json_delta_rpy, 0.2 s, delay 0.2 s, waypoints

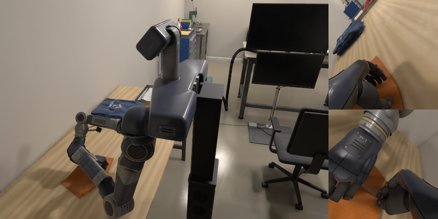R 537 -30 81, 0 1 -100, -1 100 1, 0, tips 15 37 125, 22 50 126, 4 48 125, -13 47 121, -28 49 110. L 425 -28 34, 8 0 -100, 1 100 0, 40, tips 15 -19 124, 21 -74 125, 4 -74 125, -13 -75 122, -27 -77 109. Base. Camera -158 763 927, 24 -84 -48, -96 -27 -1

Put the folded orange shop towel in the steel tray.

{"right": {"position": {"x": 0.6, "y": 0.0, "z": -0.2}, "rotation": {"roll": 0.2, "pitch": 0.0, "yaw": 0.6}, "thumb": {"thumb_x": 0.7, "thumb_y": 12.5, "thumb_z": -4.0}, "index": {"index_x": -1.6, "index_y": -9.0, "index_z": -3.1}, "middle": {"middle_x": 0.7, "middle_y": -1.5, "middle_z": -1.7}, "ring": {"ring_x": 0.0, "ring_y": 0.7, "ring_z": -0.1}, "little": {"little_x": 0.1, "little_y": 0.0, "little_z": 0.0}}, "left": {"position": {"x": 4.1, "y": 2.9, "z": -12.4}, "rotation": {"roll": 0.1, "pitch": 1.2, "yaw": 0.0}, "thumb": {"thumb_x": 0.0, "thumb_y": -0.9, "thumb_z": -0.1}, "index": {"index_x": 0.0, "index_y": -0.7, "index_z": 0.0}, "middle": {"middle_x": -0.1, "middle_y": -1.3, "middle_z": 0.0}, "ring": {"ring_x": 0.0, "ring_y": 0.3, "ring_z": 0.0}, "little": {"little_x": -0.1, "little_y": -0.1, "little_z": 0.0}}}
